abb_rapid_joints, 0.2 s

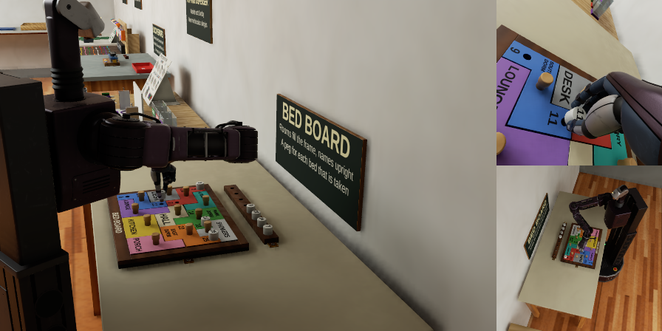R joints 80 10 -101 117 40 -71 76, 379 139 63, -2 1 -100, 75 66 0, 17, tips 11 30 105, 19 58 106, 1 60 106, -8 33 56, -18 33 51. Torso joints 627. Base. Camera -529 -1068 641, 69 65 -32, 68 -73 0
MoveAbsJ [79.8,10.4,-100.8,117.3,39.8,-70.6,76.1], vmax, fine, tool0;
g_MoveTo 16.8;
Set_thumb [11.1,29.8,105.1];
Set_index [18.8,58.3,106.2];
Set_middle [1.3,60.0,106.4];
Set_ring [-8.3,33.4,55.6];
Set_little [-18.2,32.9,50.5];
Set_torso [627.0];
Set_base [0.0,0.0,0.0];

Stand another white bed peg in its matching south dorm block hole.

MoveAbsJ [79.6,10.4,-101.0,117.2,39.5,-70.2,75.8], vmax, fine, tool0;
g_MoveTo 2.2;
Set_thumb [11.0,44.0,100.3];
Set_index [18.1,52.7,105.0];
Set_middle [2.4,51.4,103.8];
Set_ring [-8.3,33.3,55.6];
Set_little [-18.0,32.9,50.6];
Set_base [0.1,0.2,0.0];
